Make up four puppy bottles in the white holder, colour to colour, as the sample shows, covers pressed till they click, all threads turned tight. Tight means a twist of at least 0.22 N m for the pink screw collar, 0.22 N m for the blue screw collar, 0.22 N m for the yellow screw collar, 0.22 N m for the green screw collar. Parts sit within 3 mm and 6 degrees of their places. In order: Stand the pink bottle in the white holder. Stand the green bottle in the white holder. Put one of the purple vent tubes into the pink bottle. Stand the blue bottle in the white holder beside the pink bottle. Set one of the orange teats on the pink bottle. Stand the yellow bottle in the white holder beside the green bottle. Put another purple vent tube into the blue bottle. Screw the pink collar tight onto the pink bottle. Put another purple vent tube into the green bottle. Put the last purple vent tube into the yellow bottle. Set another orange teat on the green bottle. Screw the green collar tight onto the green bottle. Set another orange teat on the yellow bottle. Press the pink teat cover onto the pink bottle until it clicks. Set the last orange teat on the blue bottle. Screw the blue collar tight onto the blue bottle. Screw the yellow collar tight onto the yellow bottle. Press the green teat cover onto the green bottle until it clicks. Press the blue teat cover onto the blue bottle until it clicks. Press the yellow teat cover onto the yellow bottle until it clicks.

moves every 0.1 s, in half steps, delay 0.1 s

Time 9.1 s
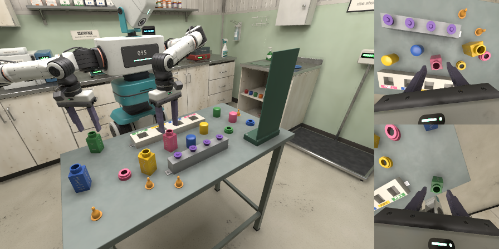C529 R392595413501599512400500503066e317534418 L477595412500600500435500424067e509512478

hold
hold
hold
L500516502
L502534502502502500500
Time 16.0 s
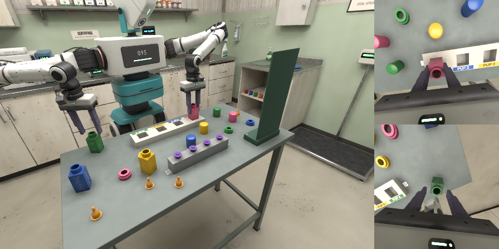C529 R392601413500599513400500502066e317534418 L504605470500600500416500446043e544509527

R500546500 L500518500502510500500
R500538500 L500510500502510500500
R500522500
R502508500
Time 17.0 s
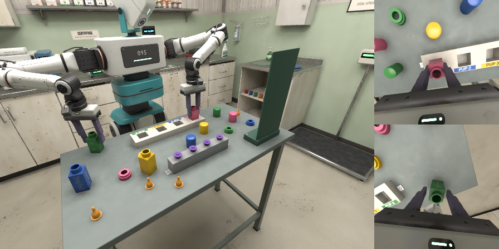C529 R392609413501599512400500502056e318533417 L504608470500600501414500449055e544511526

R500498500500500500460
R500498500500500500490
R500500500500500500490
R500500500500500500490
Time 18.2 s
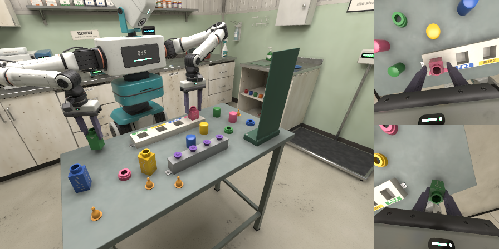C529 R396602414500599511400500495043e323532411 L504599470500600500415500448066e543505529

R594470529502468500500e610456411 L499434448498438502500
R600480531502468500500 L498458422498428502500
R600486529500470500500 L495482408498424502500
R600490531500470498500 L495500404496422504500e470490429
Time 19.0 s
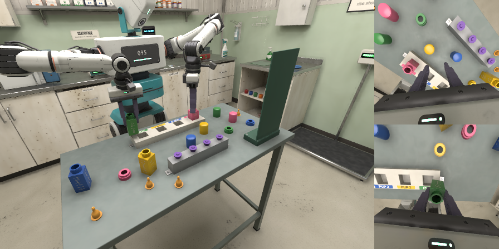C529 R438595428493599510414499448043e377518387 L503589433498600496511496401050e531501503

R524516507 L497524406494424504500
R508510502500498498500 L497524404496424506500e453524432
L497526404496424506500
L499526404496424506500
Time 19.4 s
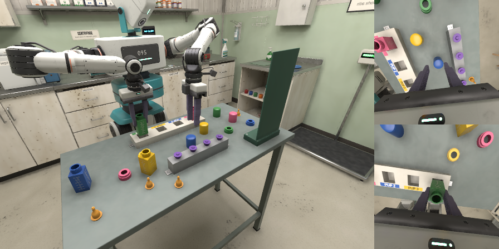C529 R442598429493599510417500445043e381520387 L502594415497600493558496419050e520507488

L499526406496424506500
L500524410496426506500
L498520426496440504500
L499514446496458504500
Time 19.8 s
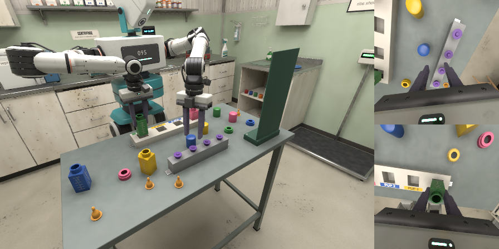C529 R442598429493599510417500445043e381519387 L502599395497599490592499462050e506519475

L503508472498478502500
L504504490
hold
hold
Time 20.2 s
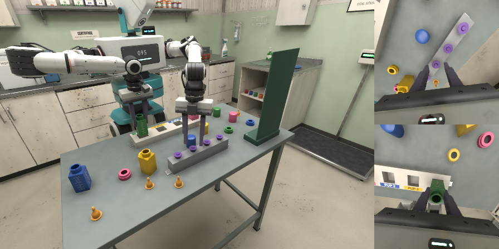C529 R442598429493599510417500445043e380520387 L502600390496599489597501475050e502523472

R498506502488498503500
R498510504478498505500
R500508506480498505500e542482504
R500506504490498502500e526486505
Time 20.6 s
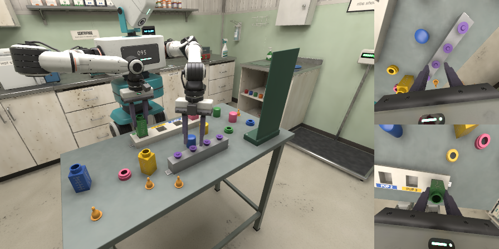C529 R441599430491600500417493445043e387517388 L502600390497599489597500475050e502522472

R500504508496500500500
R503502512500500500500
R502502506508500498500
R500506496516500497500
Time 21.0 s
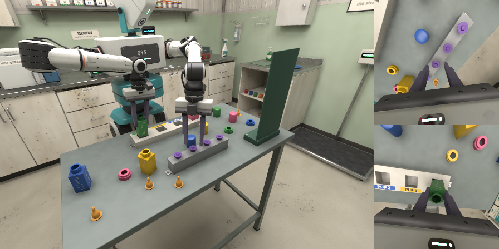C529 R442600431490600497417490444043e389517388 L502600390497599489597500475050e502522472

R498510494520500495500
R498510494518500495500
hold
R500502500
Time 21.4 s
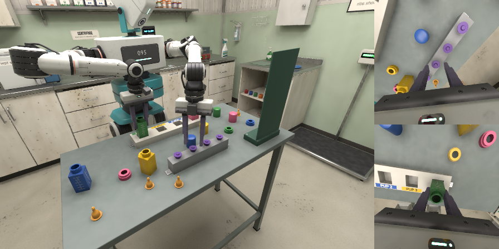C529 R441602429493599510417500444043e381521387 L502600390497599489597500475050e502522472

hold
hold
R500510500502500500500 L498512500
R500520500 L496524502
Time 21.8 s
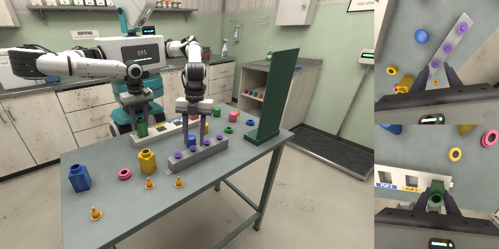C529 R441602429493599509417500444043e381521387 L502600390497599489597500475050e502523472

R500524500500504500500 L496528502
R500522498500506500500 L500524502
R500516500500508500500 L500514500
R500510500502510500500 L500506498
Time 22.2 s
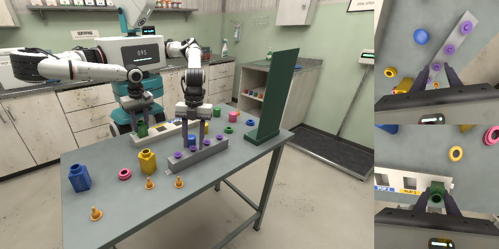C529 R441607429494599510416500446043e381523387 L502606391497599489597500475050e502525472

hold
R500504500500506500500
hold
R500504500500506500523 L500500500498500500476
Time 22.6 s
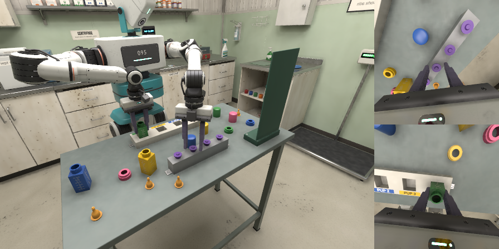C529 R441607429494599511415500448043e381524387 L502606390497599489597500475050e502526472

hold
hold
hold
R500500500
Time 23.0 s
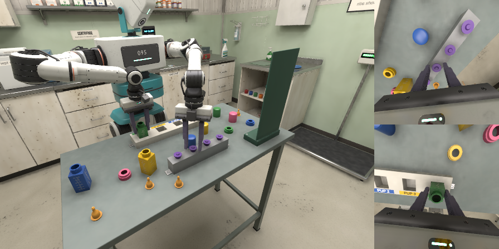C529 R441608429494599511414500449066e381524387 L502606390497599488597500475031e503525472

hold
hold
hold
R500466500 L500470500
R500432498500502500500 L500438502
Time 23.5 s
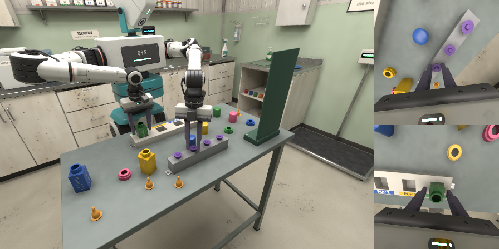C529 R441607429494599511413500450066e380523387 L502606390497599488597500475030e503524473

R496412492498514502500 L500416506
R489410481496530504500e468452508 L501412512502500500500
R476430455494544504500e446464511 L502424536e536442532
R463458430494554502500e426486512 L501444564e565434557
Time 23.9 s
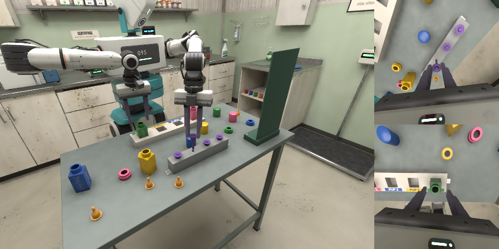C529 R440588426495599509407498464066e373514388 L502588392497599488597500475030e507512477

R454482414494560504500 L502460584500500500500
R447500406494564504500 L503470594
R447512404492566504500 L503480602
R447518402492566502500 L503484604
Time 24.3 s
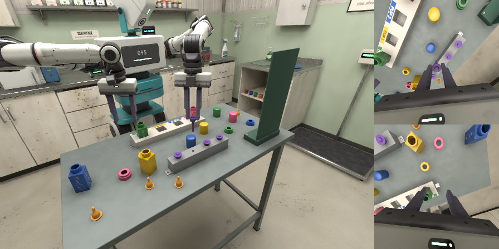C529 R428586404497600507401495516066e355517391 L502579414498599487597499475030e522498494

R447520402492564502500 L503488604
R447520404492564502500 L503488602
R449520404492564502500 L505488604e530470585
R449520404494564500500 L505488604
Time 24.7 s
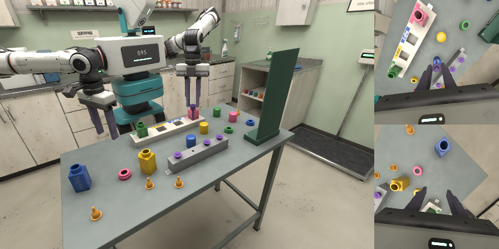C529 R418589386498600504417496556066e344522396 L503576433498599487597499475030e530491513

R449520404494564500500e475508513 L503490604
R449520404494564500500e481504511 L503494604
R458516418494554500500 L505506602
R467512440494540500500 L505520600
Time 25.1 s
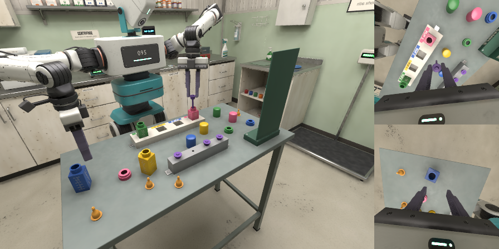C529 R407594365499600502453498588066e340524398 L503574455498599487597499475030e535489533

R482506465496522500500 L504546576
R493502488498508500500 L502570548e515522519
L501574522
L500560506
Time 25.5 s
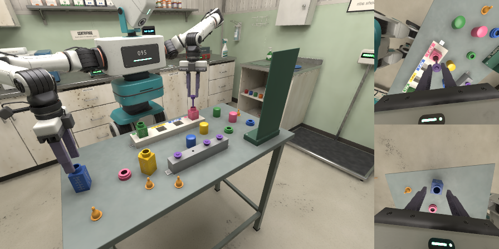C529 R403595359500600500467500594066e339524398 L504585470497599488597500475030e539493540

R502500500 L500538500e515530489
L500516500e512524497
L500504500e506514502
Le502504500
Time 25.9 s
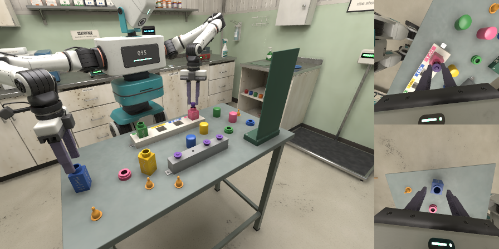C529 R404595359499600500466500594066e340524398 L504592470497599488597500475030e541498538

L500500500
hold
hold
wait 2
L500504500
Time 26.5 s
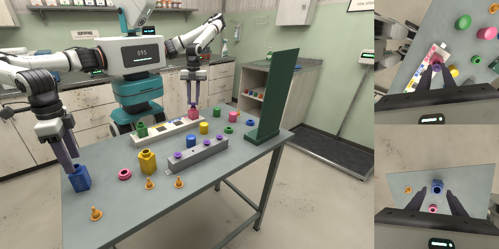C529 R404595359499600500466500594066e340524398 L504592470497599488597500475030e541498538

L500510500
L500516500
L500518500
L500514500
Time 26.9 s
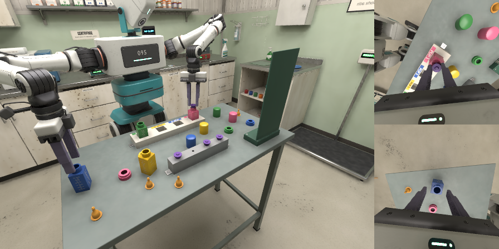C529 R404595359499600500466500594066e340524398 L504595470497599488597500475030e542499537

L500508500
hold
L500504500
hold
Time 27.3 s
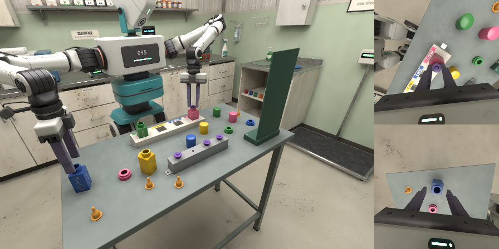C529 R404595359500600500466500594066e340524398 L504596470497599488597500475030e542500537

hold
R498516500500504500500
R498532502500508498500
R498546502
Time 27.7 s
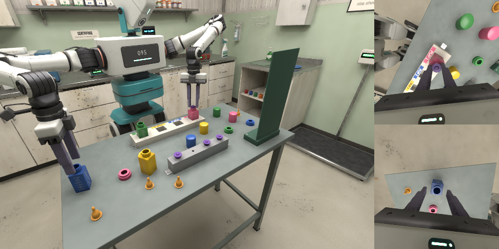C529 R403600359500600500469500595066e339525398 L504596470497599488597500475030e542500537

R500550502
R500546500
R500536498
R500522500
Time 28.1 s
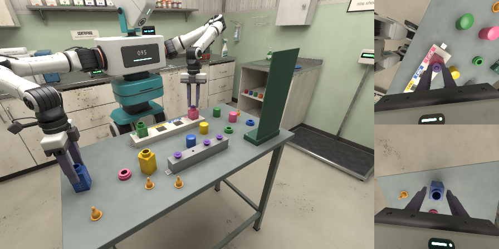C529 R403608359500600500470500595066e340527398 L504596470497599488597500475030e542500537

hold
hold
R500500500500500500460 L500502500500500500520
R500500500500500500460
R500500500500500500460
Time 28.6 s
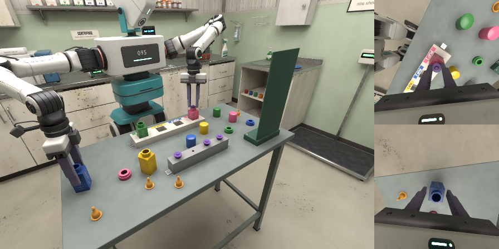C529 R403609359500600500470500595066e340527398 L504596470497599488597500475030e542500537

hold
hold
R500500500500500500460
R500500500500500500490
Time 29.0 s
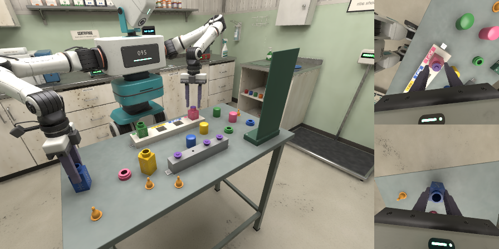C529 R403609359500600500470500595043e340527398 L504596470497599488597500475050e542500537

R500500500500500500490
R500500500500500500490
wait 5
R504468504500498500500 L506476504
R511436511 L518456507502500500492
R526422533500496500500 L549466516504500500500
R543428552500494502500 L577488524504500500500e513534559
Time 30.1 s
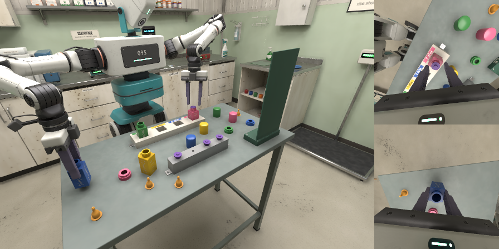C529 R405600361501600500468500595043e339526398 L507590471497599489597500475050e542499543

R559442567500494502500e523474489 L594508529504500500500e515546561
R566458577502494500500e531472484 L598522531504500498500e511548552
R566472581502494500500 L598530529506500496500e510550544
R568480581502494500500 L596532529506500498500
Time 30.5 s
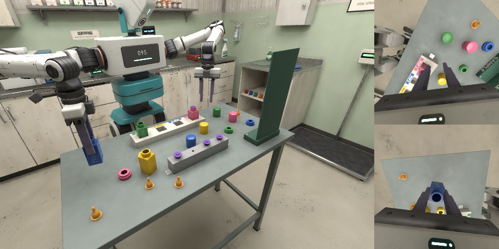C529 R419588379500600500464500593043e346520395 L530594478498600492597500475042e545510555

R570484583500494500500 L598532529506500498500
R570488585502494500500 L598532529e503536522
R570488585502494498500 L596532531504500496500
R570488583502494498500 L596532531506500498500
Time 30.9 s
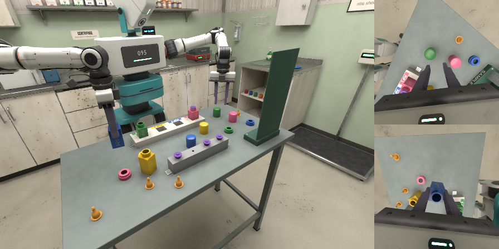C529 R434585397500600500459500591043e360515391 L551601485499600496597500475042e545518561

R568488583502494500500e582470490 L596530529506500498500
R568490583502494500500e588468496 L591530528504500498500
R570488583500494498500e592472501 L575524524504500496500
R570488585500494498500e594476507 L555518517
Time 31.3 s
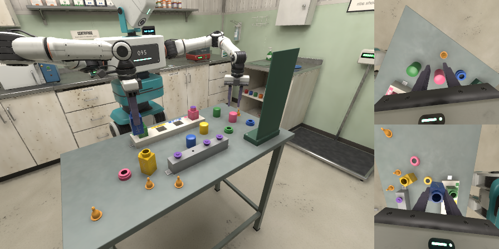C529 R447583413499600500456500590043e380509389 L568606491499600499597501475042e546520560

R570488583502494498500e597478515 L528508507
R570488583502494500500
R570492583500494498500 L500498498
R568500583500494498500
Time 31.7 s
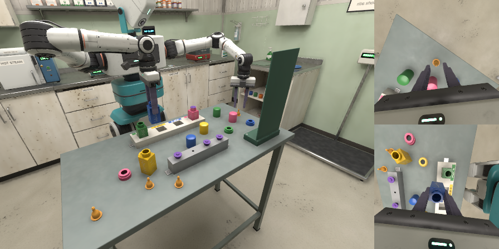C529 R463580432499600500452500588043e402504394 L574608492500600500597500475042e546521559

R568510583502494498500
R566522581502494500500
R562542571500492498500
R551560560500494498500e572522541
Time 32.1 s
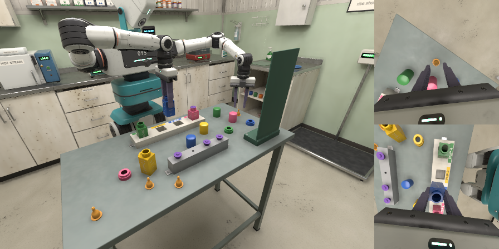C529 R477584449499600500448500585043e422506404 L574608492500600500597500475042e546521560

R530566537500496498500
R513556515500496498500
R504536502
R502516500
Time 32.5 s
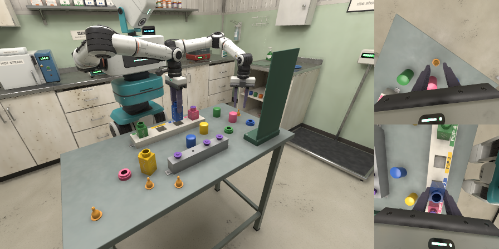C529 R483596457500600500445500583043e429511408 L574608492500600500597500475042e546521559

R500504498
hold
hold
hold
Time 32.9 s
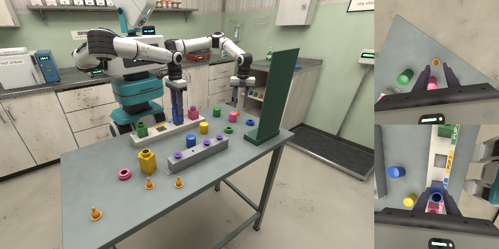C529 R483598456500600500445500583043e429511407 L574608492500600500597500475042e546521560

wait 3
R500504500488500503500
R500510502478500505500
R500510504480500503500
R500508504490500502500
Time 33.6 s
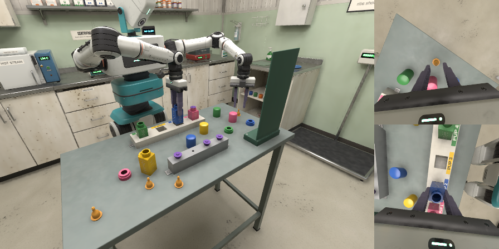C529 R483599457498599490445507583043e435510413 L574608492500600500597500475042e546521560

R500504508
R501502512
R500502506508500498500
R500506498516500495500
